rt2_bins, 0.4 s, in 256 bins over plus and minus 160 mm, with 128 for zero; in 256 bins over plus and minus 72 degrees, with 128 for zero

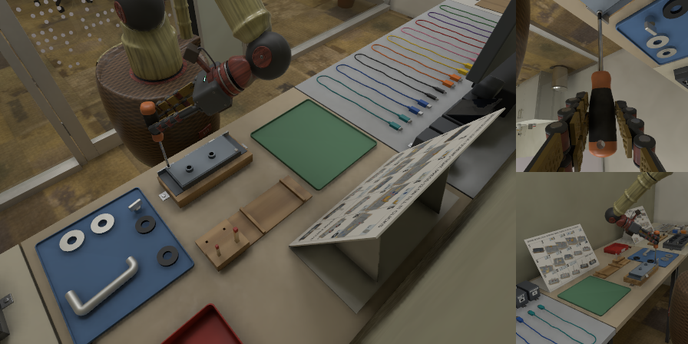R 342 -234 1030, -68 -50 -54, 60 -80 -1, 32. Base. Camera 826 -517 1479, -39 50 -77, 80 60 -1

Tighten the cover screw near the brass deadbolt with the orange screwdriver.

0 130 124 128 128 128 97 212 128 128 128
